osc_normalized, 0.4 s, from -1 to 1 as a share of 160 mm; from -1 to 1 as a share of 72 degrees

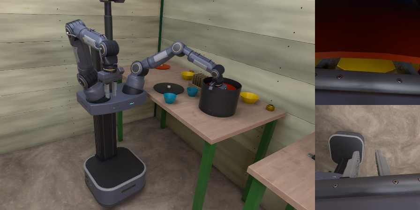R 481 -254 247, 0 0 -100, 18 -98 0, 30. L 579 516 84, -3 35 -94, -100 -9 0, 92. Base. Camera 1369 -698 681, -69 58 -44, 62 78 6

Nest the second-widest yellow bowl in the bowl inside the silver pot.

[0.000, 0.000, 0.000, 0.000, 0.000, 0.000, 0.46, 0.003, 0.005, -0.004, 0.000, 0.000, 0.000, -0.49, 0.000, 0.000, 0.000]
